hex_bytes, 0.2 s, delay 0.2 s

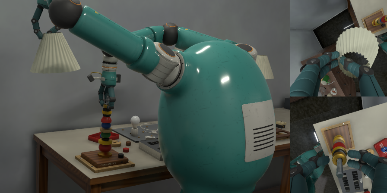R -123 376 1618, -1 100 0, -37 0 93, 36, tips 0 -28 129, 12 26 131, -12 26 130. L -336 99 1445, -21 98 -2, 97 22 9, 0, tips 0 9 145, 12 -6 146, -12 -6 146. Base. Camera 601, 1 19 98, 100 -7 0

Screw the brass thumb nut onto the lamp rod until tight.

8038008007FF81026DB5D800800800800800800800800800800800800800800800FFF800800800800800800800800800800800800
